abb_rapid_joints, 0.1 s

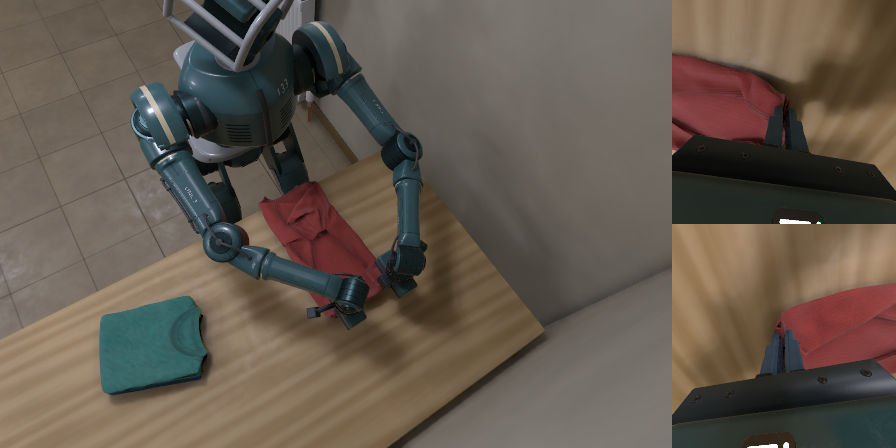R joints 75 1 -71 43 -111 96 129, 574 -38 857, -10 0 -100, -100 -2 10, 5. L joints 73 13 -69 54 -110 98 128, 575 112 859, -10 0 -100, 100 1 -10, 6. Torso joints 366. Base. Camera 778 -291 2010, -33 30 -90, 54 84 8
T_ROB_R: MoveAbsJ [74.8,0.7,-70.9,43.0,-110.6,95.6,128.8], vmax, fine, tool0;
T_ROB_R: g_MoveTo 5.4;
T_ROB_L: MoveAbsJ [72.8,12.6,-68.8,53.5,-110.1,97.7,128.3], vmax, fine, tool0;
T_ROB_L: g_MoveTo 6.0;
Set_torso [365.8];
Set_base [0.0,0.0,0.0];

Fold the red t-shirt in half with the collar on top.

T_ROB_R: MoveAbsJ [75.5,2.1,-70.1,46.4,-109.2,98.7,130.7], vmax, fine, tool0;
T_ROB_R: g_MoveTo 7.1;
T_ROB_L: MoveAbsJ [73.5,13.8,-68.1,56.6,-108.8,100.5,130.1], vmax, fine, tool0;
T_ROB_L: g_MoveTo 7.4;
Set_base [-0.1,-0.1,0.0];
